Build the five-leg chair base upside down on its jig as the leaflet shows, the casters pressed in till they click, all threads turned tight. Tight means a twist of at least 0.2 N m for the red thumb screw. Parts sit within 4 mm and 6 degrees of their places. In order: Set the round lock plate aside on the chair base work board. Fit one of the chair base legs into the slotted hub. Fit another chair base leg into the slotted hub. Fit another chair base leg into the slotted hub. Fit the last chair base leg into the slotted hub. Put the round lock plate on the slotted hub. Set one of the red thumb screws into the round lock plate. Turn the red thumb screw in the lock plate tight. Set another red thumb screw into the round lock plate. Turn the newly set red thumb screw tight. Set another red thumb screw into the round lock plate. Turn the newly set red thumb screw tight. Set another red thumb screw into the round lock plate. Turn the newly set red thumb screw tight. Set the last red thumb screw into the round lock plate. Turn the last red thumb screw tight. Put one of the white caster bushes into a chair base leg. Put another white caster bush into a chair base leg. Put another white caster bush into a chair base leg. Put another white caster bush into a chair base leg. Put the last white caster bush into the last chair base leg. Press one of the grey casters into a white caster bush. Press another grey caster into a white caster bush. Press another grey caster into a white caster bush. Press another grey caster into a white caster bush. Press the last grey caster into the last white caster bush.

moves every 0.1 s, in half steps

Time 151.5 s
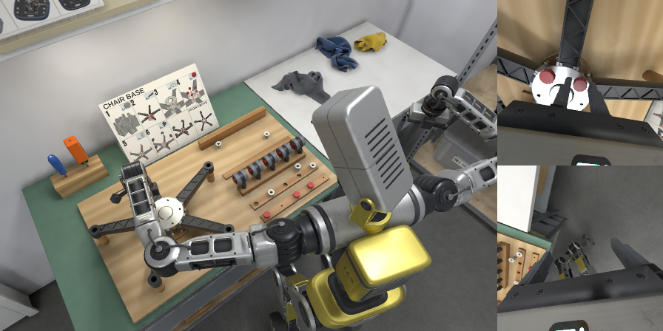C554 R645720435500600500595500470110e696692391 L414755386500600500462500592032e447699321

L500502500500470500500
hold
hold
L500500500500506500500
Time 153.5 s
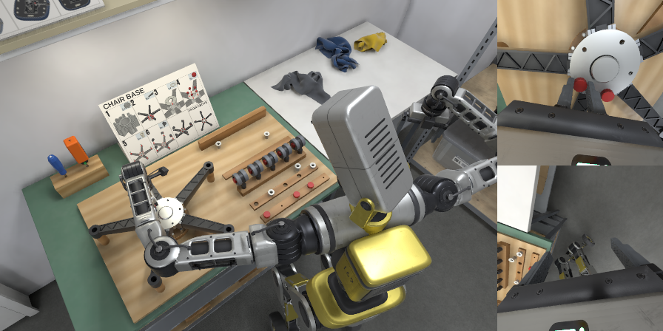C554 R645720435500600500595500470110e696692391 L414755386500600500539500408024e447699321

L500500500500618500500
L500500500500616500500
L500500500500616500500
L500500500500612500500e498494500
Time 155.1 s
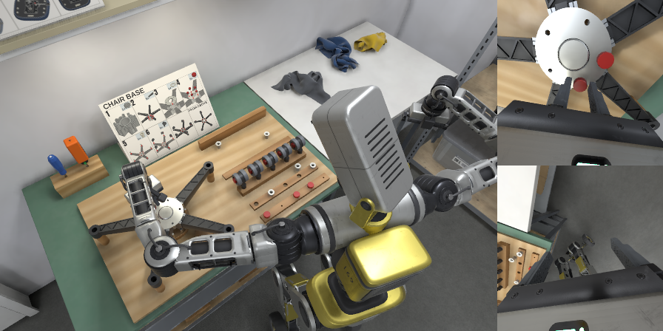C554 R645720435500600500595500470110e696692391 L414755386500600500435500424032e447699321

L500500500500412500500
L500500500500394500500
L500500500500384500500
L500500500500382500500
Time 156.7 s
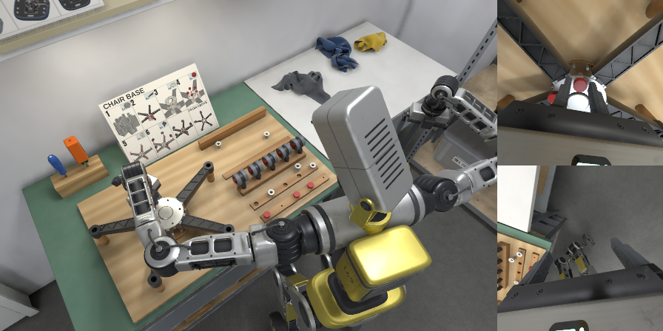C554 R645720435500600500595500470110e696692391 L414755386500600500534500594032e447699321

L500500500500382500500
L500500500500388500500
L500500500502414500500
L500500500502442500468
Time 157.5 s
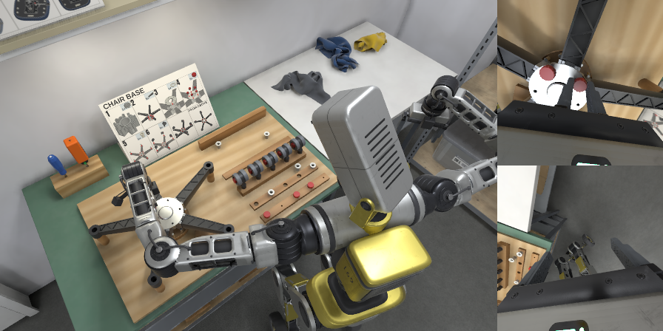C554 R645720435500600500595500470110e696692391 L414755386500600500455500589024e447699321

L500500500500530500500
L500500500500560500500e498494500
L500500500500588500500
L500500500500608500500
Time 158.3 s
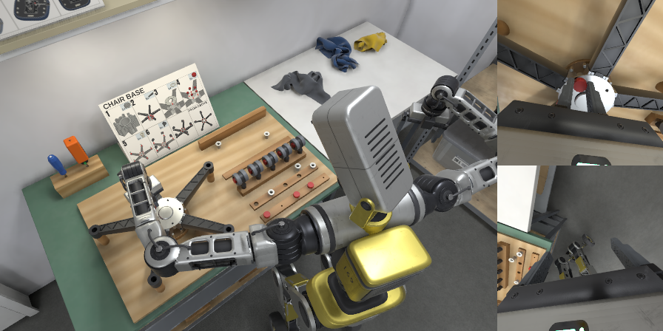C554 R645720435500600500595500470110e696692391 L414755386500600500574500567023e447699321

L500502500500618500500
L500502500500616500500
L500502500500616500500
L500502500500618500500
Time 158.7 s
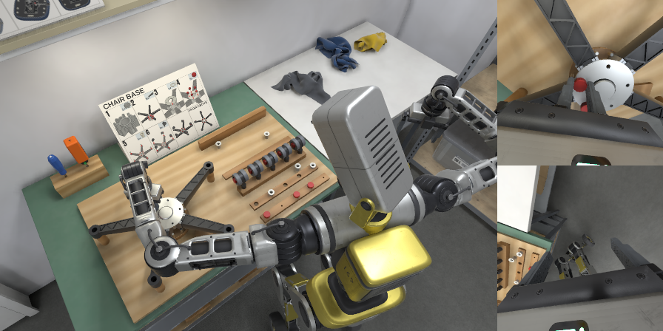C554 R645720435500600500595500470110e696692391 L415755386500600500596500473023e447699322

L500502500500618500500e498492498
L500502500500618500500
L498502500500618500500
L498502500502618500500
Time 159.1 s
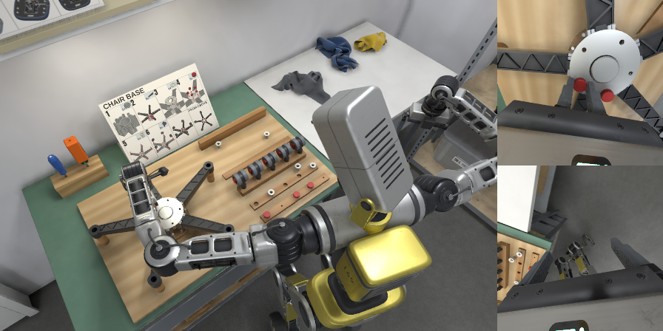C554 R645720435500600500595500470110e696692391 L415755386500600500539500408023e447699322

L498502500502616500500
L498502500500616502500
L498502500500618502500
L498502500500612500500
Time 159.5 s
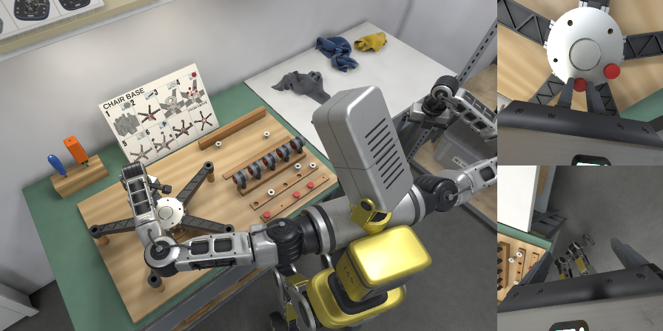C554 R645720435500600500595500470110e696692391 L415755386500600500453500412023e447699321

L498502500500588500500
L500502500500558500500
L500502500500528500500
hold
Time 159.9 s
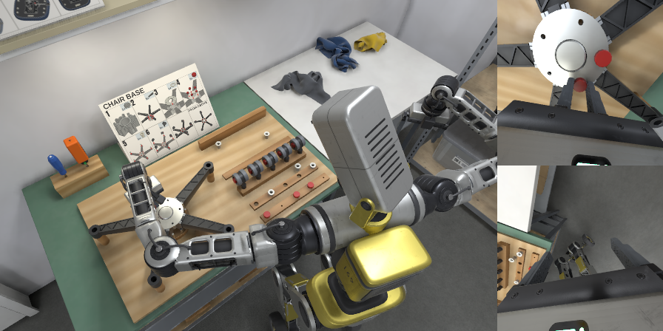C554 R645720435500600500595500470110e696692391 L415755386500600500424500435023e447699321

L500502500500502500500
hold
hold
L500502500500500500510
L500502500500500500509
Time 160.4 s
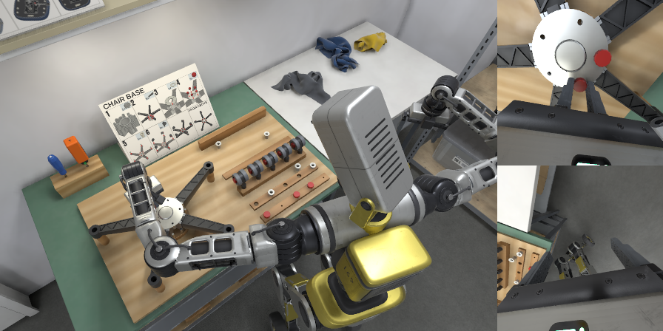C554 R645720435500600500595500470110e696692391 L415755386500600500424500435023e447699321

hold
hold
L500498502500494500500
L500498502500470500500
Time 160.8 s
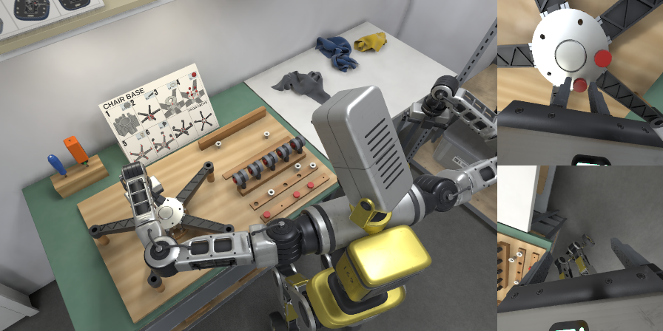C554 R645720435500600500595500470110e696692391 L415756386500600500424500435032e447699321

L500500500502440500500
L500500500500412500500
L500500500500392500500
L500500500500384500500
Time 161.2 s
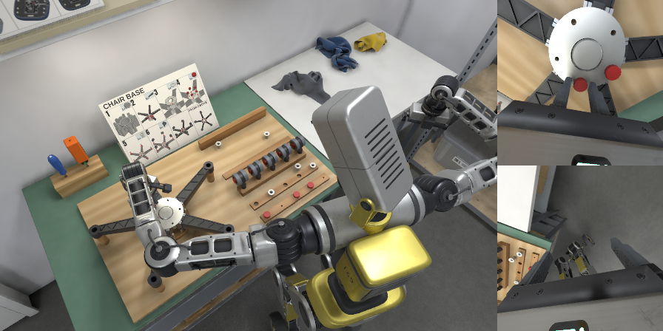C554 R645720435500600500595500470110e696692391 L414756386500600500478500402032e447699321

L500500500500384500500
L500500500500384500500e498494498
L500500500500382500500
L500498500500382500500
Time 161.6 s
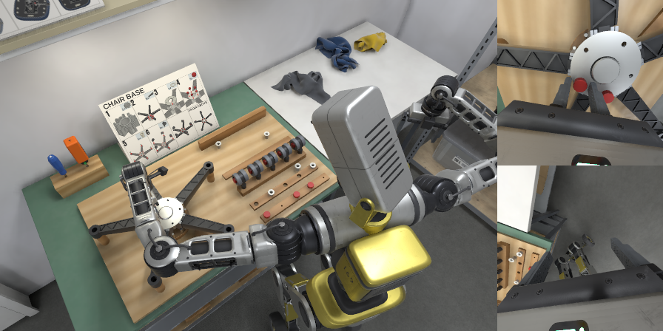C554 R645720435500600500595500470110e696692391 L414755386500600500562500422032e447699321

L500502500500384500500
L500502500500384500500
L500500500500382498500
L500498500500382498500
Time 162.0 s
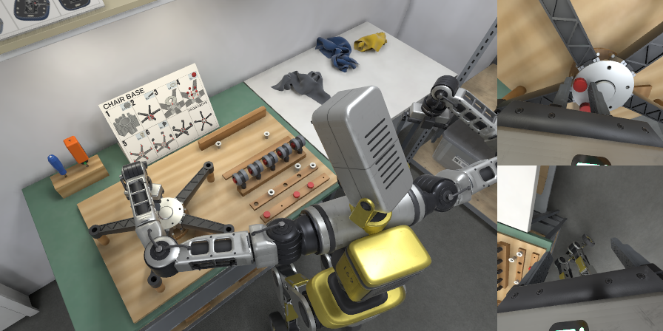C554 R645720435500600500595500470110e696692391 L414756386500600500600500499032e447699321

L500500500500382500500
L500500500500382500500
L500500500500384500500
L500500500500384500500
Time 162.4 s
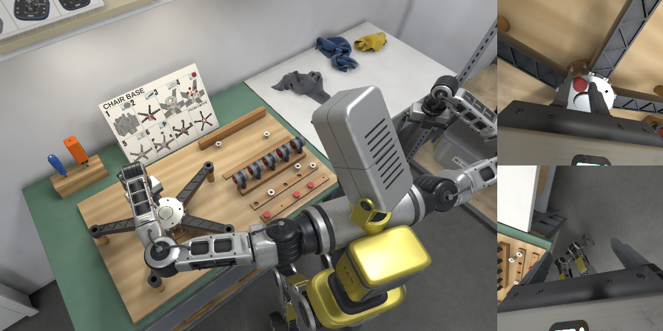C554 R645720435500600500595500470110e696692391 L414756386500600500563500578032e447699321

L500500500500382500500e498494500
L500500500500382500500
L500500500500388500500
L500502500500414500500
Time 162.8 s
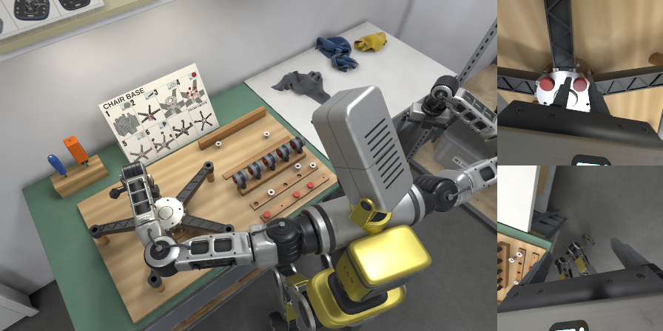C554 R645720435500600500595500470110e696692391 L414756386500600500480500598032e447699321

L500500500500442500468
L500500500500470500500
L500500500
hold
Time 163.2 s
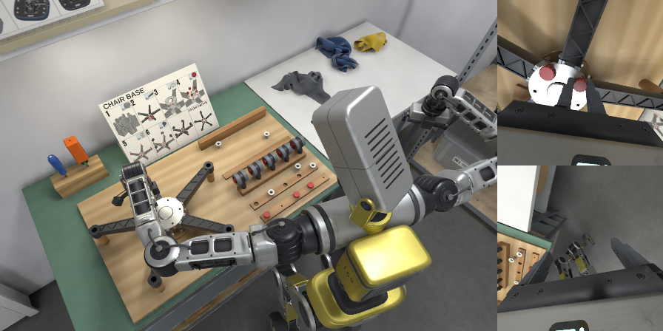C554 R645720435500600500595500470110e696692391 L414756386500600500454500589024e447699322

L500500500502506500500
L500500500502528500500
L500500500500556500500
L500500500500584500500
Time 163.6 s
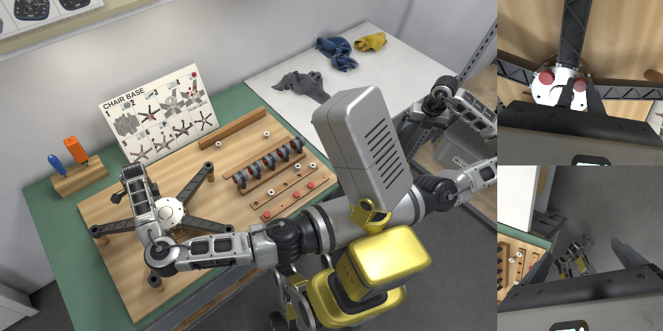C554 R645720435500600500595500470110e696692391 L414756386500600500475500597024e447699321

L500500500500602500500
L500500500500610500500
L500500500500610500500
L500500500500610500500
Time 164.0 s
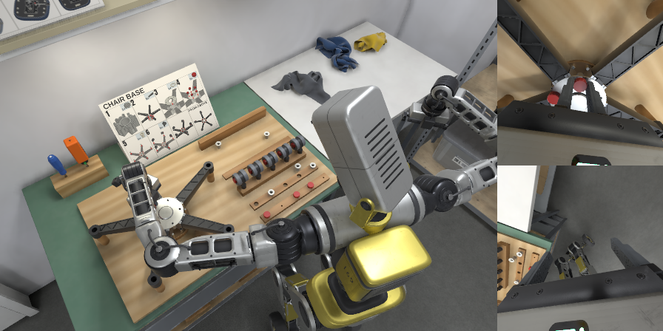C554 R645720435500600500595500470110e696692391 L414756386500600500552500585024e447699321

L500500500500612500500
L500500500500612500500
L500500500500610500500e498494500
L500500500500610500500
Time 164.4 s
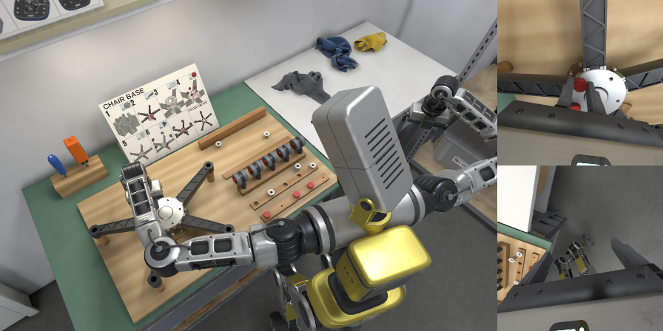C554 R645720435500600500595500470110e696692391 L414756386500600500596500527024e447699321

L500500500500610500500
L500500500500612500500
L500500500500612500500
L500500500500612500500
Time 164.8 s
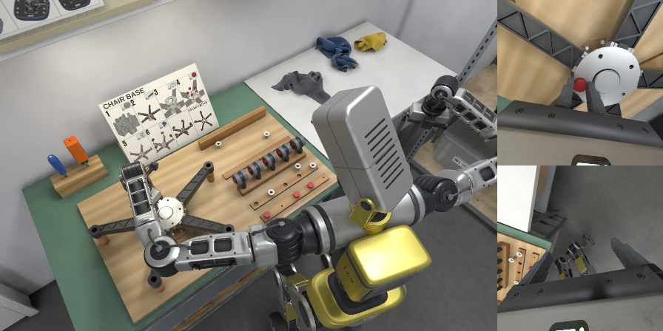C554 R645720435500600500595500470110e696692391 L414756386500600500579500438024e447699321

L500500500500612500500
L500500500500614500500
L500500500500614500500
L500500500500612500500
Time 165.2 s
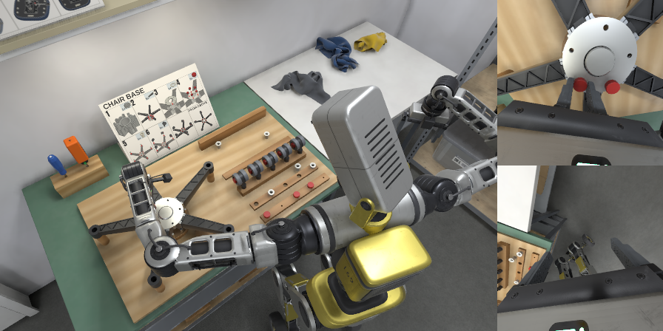C554 R645720435500600500595500470110e696692391 L414756386500600500505500400025e447699321

L500500500500608500500
L500500500500586500500
L500500500500556500500
L500500500500530500500
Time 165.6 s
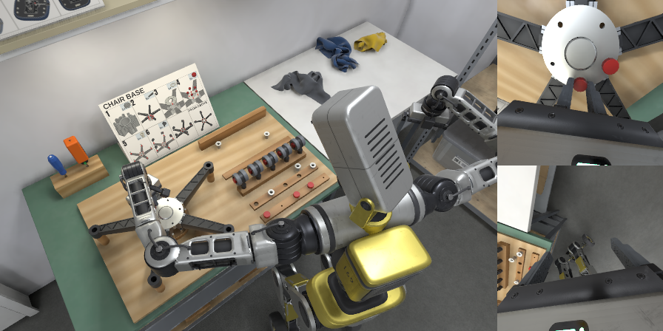C554 R645720435500600500595500470110e696692391 L414756386500600500446500416024e447699322

hold
hold
L500500500500512500500
L500502500500526500500
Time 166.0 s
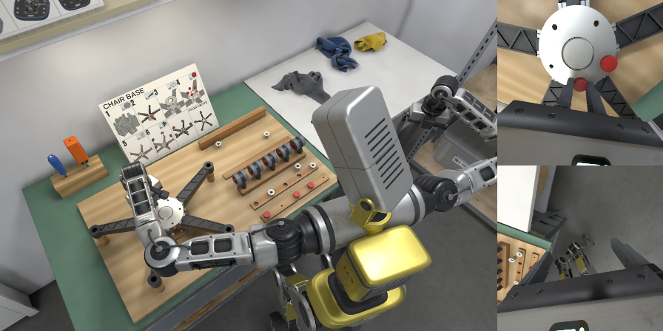C554 R645720435500600500595500470110e696692391 L414756386500600500440500420024e447700322

L500502500500532500500
L500502498500530500500
L500502498500518500500
Le498494500
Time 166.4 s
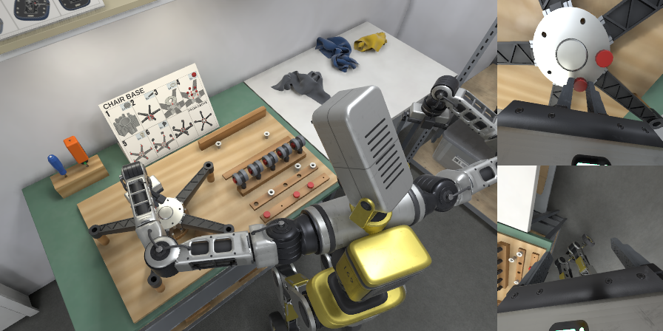C554 R645720435500600500595500470110e696692391 L414756386500600500426500433024e447699321

hold
hold
hold
L500502500500502500515
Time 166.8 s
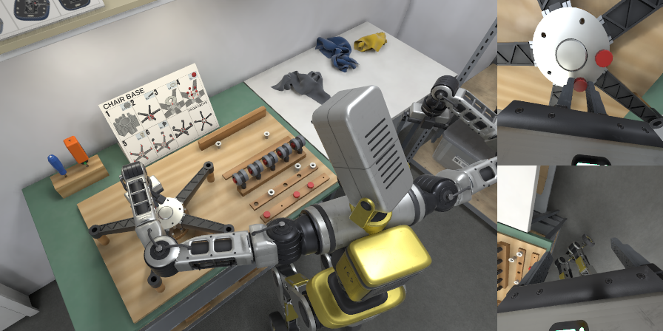C554 R645720435500600500595500470110e696692391 L414756386500600500426500433024e447699321

hold
hold
hold
L500496500
L500488500
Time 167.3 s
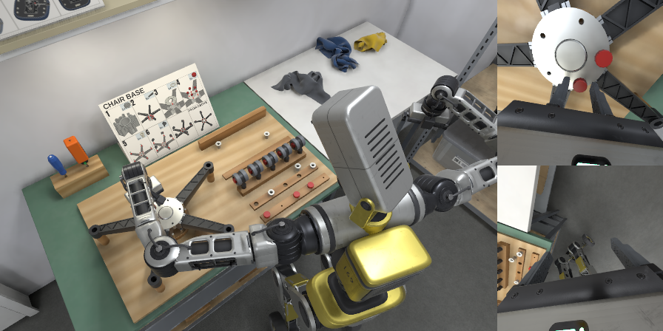C554 R645720435500600500595500470110e696692391 L414756386500600500425500434039e447699321

L502480502500498500500
L517472512500492500500
L537466524500482500500
L564472536500470500500
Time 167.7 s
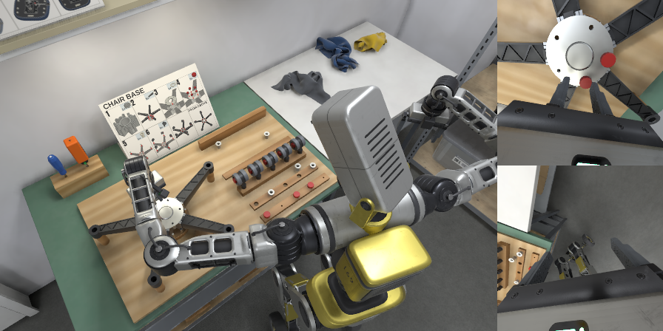C554 R645720435500600500595500470110e696692391 L418750388500600500430500429039e447698322

L588482542500460500500
L608490541500454498500
L621496534500450498500
L626502523500450498500
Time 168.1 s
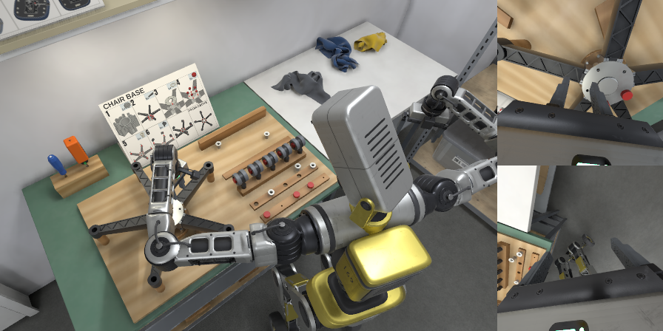C554 R645720435500600500595500470110e696692391 L441747397500600500457500410039e446699325

L629506513500452498500e498500516
L633510501498454498500
L634512493498456498500
L631516485500458500500
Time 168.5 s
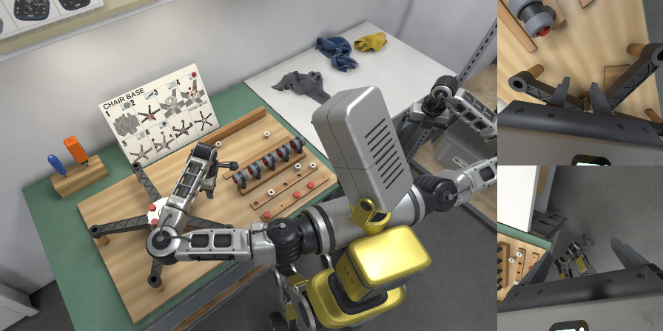C554 R645720435500600500595500470110e696692391 L470749398500600500491500400039e446700330

L629520481500460500500
L630524475500462498500
L626528470500464498500
L610532468498470498500
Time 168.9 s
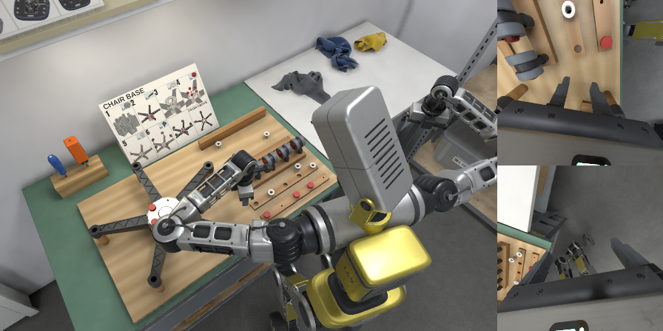C554 R645720435500600500595500470110e696692391 L498754392499600501520501402039e448706341

L590534472498474498500e516528556
L567536478500480498500
L546534485500488498500
L527528491500494498500
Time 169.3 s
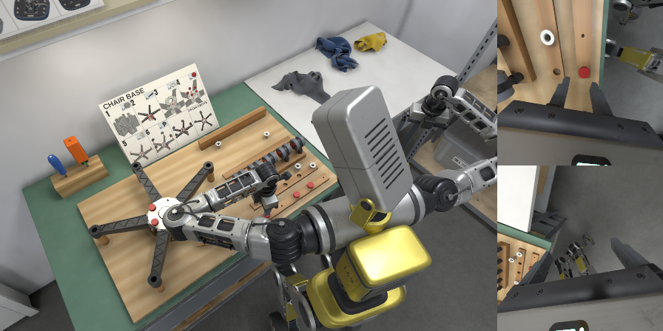C554 R645720435500600500595500470110e696692391 L514762387500600500534500406039e452712351

L513520495
L504510498
hold
hold
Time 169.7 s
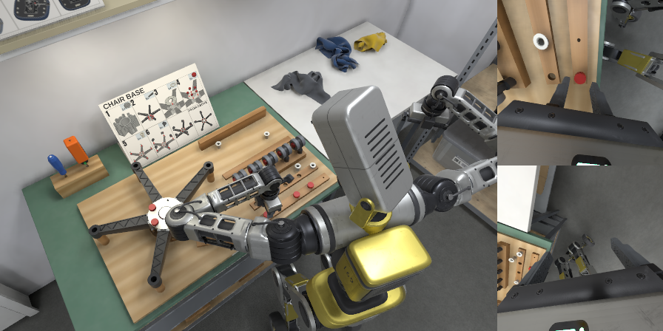C554 R645720435500600500595500470110e696692391 L516764386500600500535500406039e452714352

L498506500
L498512500500498500500
L498524500
L500532500
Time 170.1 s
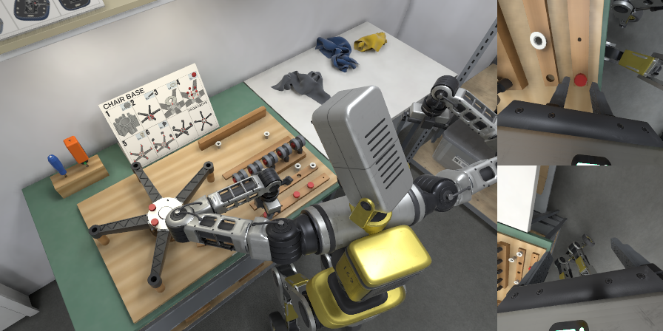C554 R645720435500600500595500470110e696692391 L515767386500600500536500407039e452715351

L500528500
L500518500
L500510500
L500506500
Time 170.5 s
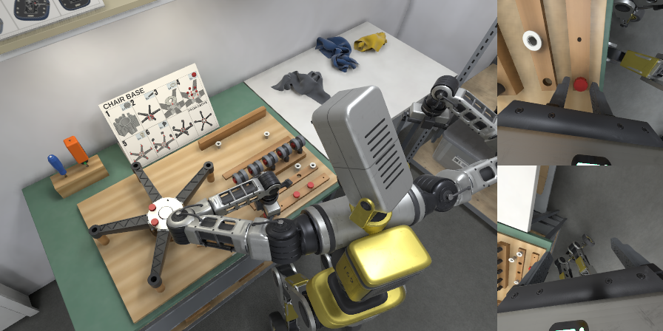C554 R645720435500600500595500470110e696692391 L515772386500600500536500407039e453717350

hold
hold
L500500500500500500495
hold
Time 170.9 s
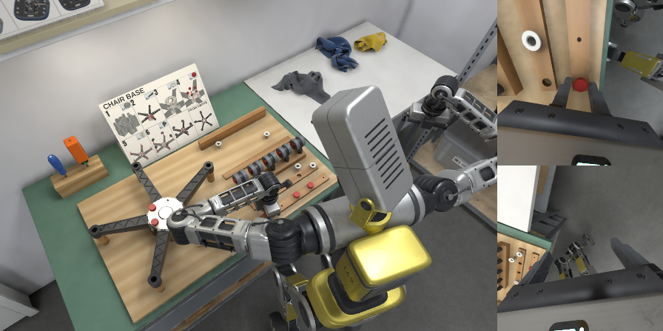C554 R645720435500600500595500470110e696692391 L515772386500600500536500407034e453717350

L500500500498500500495
hold
L500498500500500500495
hold
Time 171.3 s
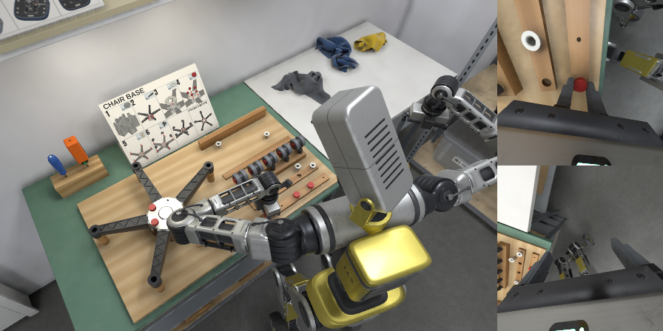C554 R645720435500600500595500470110e696692391 L516772386500600500536500407024e453717350

L500500502500500500495
hold
L500500500500500500495
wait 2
L500494500
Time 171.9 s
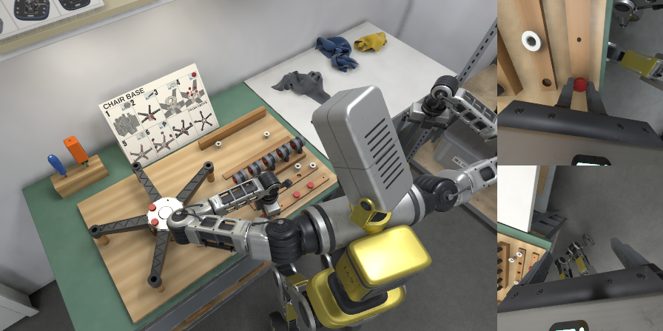C554 R645720435500600500595500470110e696692391 L516772386500600500536499407024e453717350

L500484500
L500470500
L496456502502496502500
L483448504500484502500
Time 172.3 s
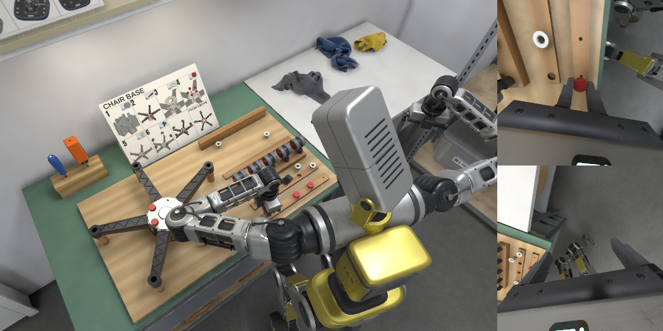C554 R645720435500600500595500470110e696692391 L515764387500600500538501408024e452714351

L467444508500468500500
L450450512500450498500
L438458515500438500500
L432466516498430500500
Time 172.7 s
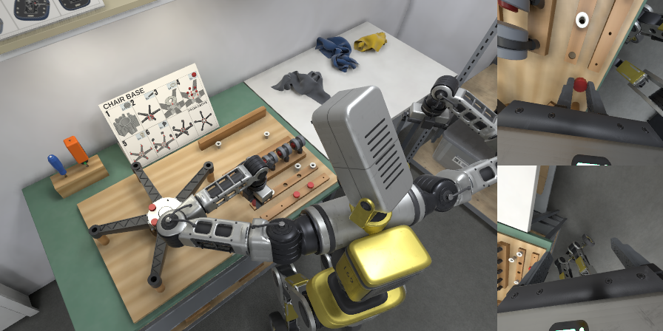C554 R645720435500600500595500470110e696692391 L503754389500600500572500430024e449708344

L428470516500424500500
L426476512500420500500
L429480508500420500500
L431484506500420502500
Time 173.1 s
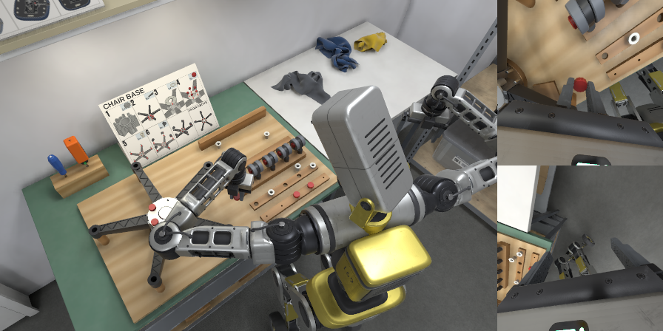C554 R645720435500600500595500470110e696692391 L487748392500600500599500484024e447703334

L431486504500420502500
L433488502500420500500
L436490499500420500500
L436492495500420500500
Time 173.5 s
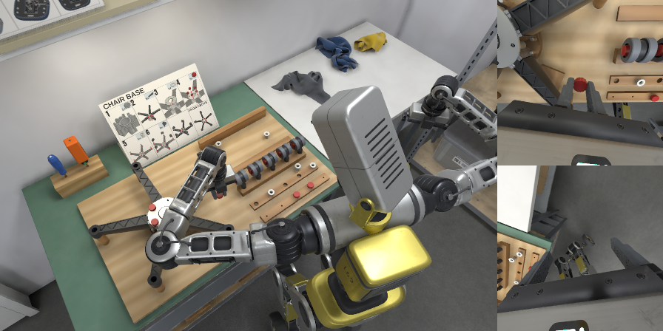C554 R645720435500600500595500470110e696692391 L472746392500600500589500545024e446700326

L438494493500420500500
L441494491500420502500
L443496487500418502500
L446498484500418500500
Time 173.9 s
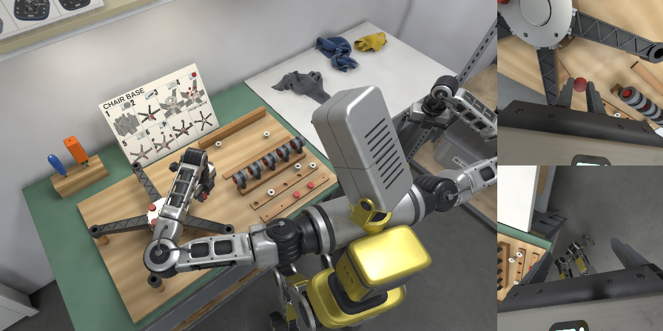C554 R645720435500600500595500470110e696692391 L459745390500600500546500589024e447698320

L446498482500418500500
L448498478500420500500
L452500476500420500500
L453502472500418502500
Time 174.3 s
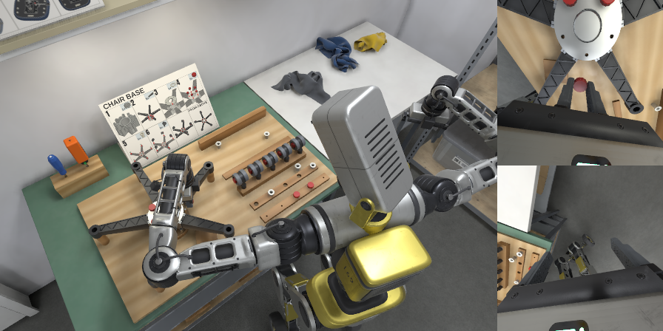C554 R645720435500600500595500470110e696692391 L448745385500600500485500599024e448695314

L453504470500418502500
L458506467500420500500
L460508465500420500500
L465508468500428500500e507492473
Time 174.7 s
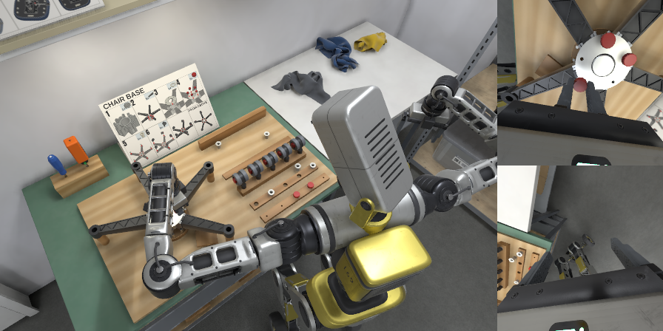C554 R645720435500600500595500470110e696692391 L438746377500600500431500572024e450692307

L471508471500440500500e507494475
L479510475500452500500e506496479
L484512480500462500500
L489512487500476502500
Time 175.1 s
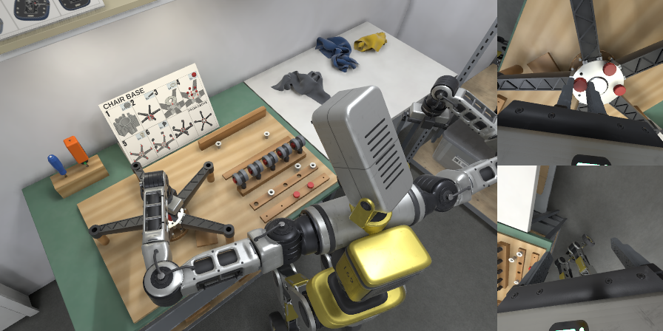C554 R645720435500600500595500470110e696692391 L434749372500600500410500544024e451691303

L495510493500488500500
L498506496500494500500
L498502498
hold
hold
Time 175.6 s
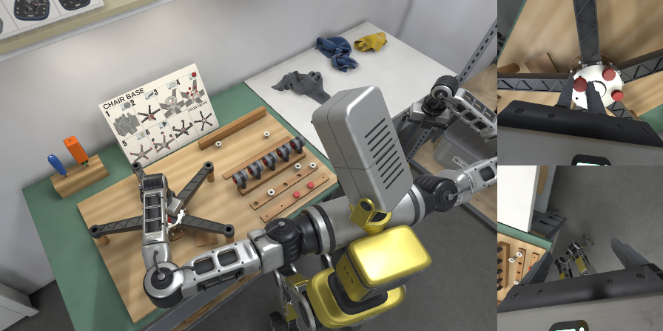C554 R645720435500600500595500470110e696692391 L433750372500600500409500541024e452691302

L500502502
hold
L500506502
L500508502
